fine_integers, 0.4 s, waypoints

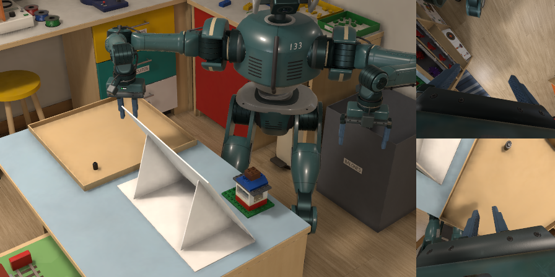R 364 -432 132, -1 1 -100, 8 -100 -1, 29. L 393 282 131, 0 0 -100, 0 100 0, 110. Base. Camera 1854 100 1079, -82 -15 -55, -18 98 0
36401,-43153,13170,-31270,-1251,126,2950,39294,28209,13133,-23,31410,-7,11000,0,0,0

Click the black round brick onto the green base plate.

49438,-50934,7782,-31363,138,31,2950,39304,28214,13115,-22,31415,-2,11000,-16,-6,-3
